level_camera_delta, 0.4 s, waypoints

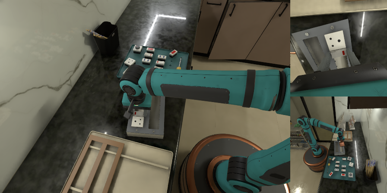R -46 624 342, 0 100 0, -99 0 10, 49. Base. Camera 692, -2 82 57, 100 3 0

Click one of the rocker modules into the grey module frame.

R500504500500500500490 B500500500
